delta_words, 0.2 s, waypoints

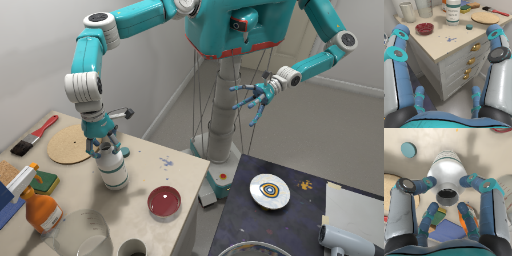R -243 580 485, 1 100 -1, -45 0 -89, 50, tips 0 -31 124, 31 0 123, 0 32 123, -32 0 123. L 191 606 701, -83 27 -48, -52 -68 51, 126, tips 0 73 123, 73 0 123, 0 -73 123, -73 0 123. Camera 760, 1 72 70, 100 -2 0

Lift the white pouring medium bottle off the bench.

R right 0 close 1t500503500i498500500m500497500r502500500
